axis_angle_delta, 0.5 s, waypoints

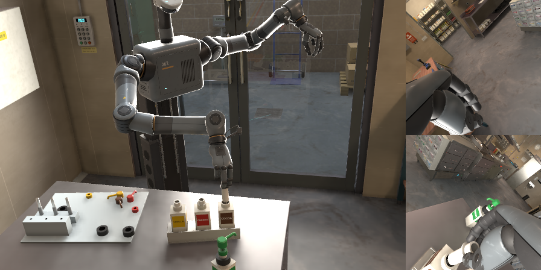R 682 -179 1102, 1 -7 -100, 89 -46 4, 17, tips 16 30 124, 25 62 124, 6 65 125, -14 43 56. L 427 538 1379, 0 0 -100, -90 -44 0, 5, tips 17 -36 124, 24 -57 125, 6 -57 125, -13 -40 67. Base. Camera 1709 -929 1906, -76 49 -43, 57 82 -7

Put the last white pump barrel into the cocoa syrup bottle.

right position: 0.0 -0.1 -1.1; rotation: 0.23 0.97 -0.01 0.5; gripper: 0.2; thumb: 0.2 1.3 -0.3; index: 0.0 -0.5 -0.2; middle: 0.0 -1.0 -0.5; ring: 0.0 0.0 0.0
left position: 0.0 0.0 0.0; rotation: 0.85 0.47 0.24 0.1; gripper: 0.5; thumb: 0.0 0.0 0.0; index: 0.0 0.0 0.0; middle: 0.0 0.0 0.0; ring: 0.0 0.0 0.0
base: 0.0 0.0 0.0
